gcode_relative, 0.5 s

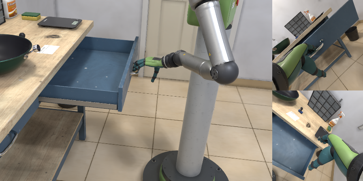R 514 0 1109, 0 0 -100, 91 41 0, 96, tips 15 -12 123, 21 106 124, 4 106 125, -13 107 122, -28 104 102. L 279 129 756, 42 2 -91, -90 -3 -42, 87, tips 15 5 124, 22 -96 126, 4 -99 125, -13 -98 122, -28 -98 106. Camera -247 1387 1421, 36 -80 -49, -90 -44 5

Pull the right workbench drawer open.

T2 G91 G1 X-0.3 Y0.0 Z33.5 A0.2 B-2.6 C-0.3 S73.0
T2 M100 (thumb) 0.0 -8.7 0.1
T2 M100 (index) -1.0 -9.4 -2.1
T2 M100 (middle) 0.0 7.7 0.0
T2 M100 (ring) 0.0 9.0 -0.2
T2 M100 (little) 0.4 6.3 2.2
